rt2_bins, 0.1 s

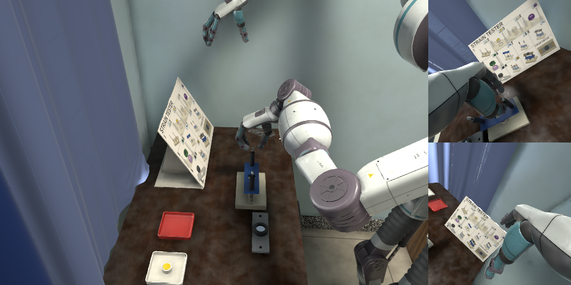R 529 -626 469, 0 0 -100, 100 0 0, 119, tips 21 -14 152, 30 130 154, 6 130 155. L 485 -338 178, 2 -1 -100, -97 25 -2, 28, tips 21 -34 153, 34 -82 155, 9 -83 154. Base. Camera 786 710 976, -12 -80 -59, -99 16 -2

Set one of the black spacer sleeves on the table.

0 128 128 128 128 128 128 0 128 128 128 128 128 128 128 128 128 128 128 115 128 128 128 193 128 128 128 128 128 128 128 128 128 128 128 128
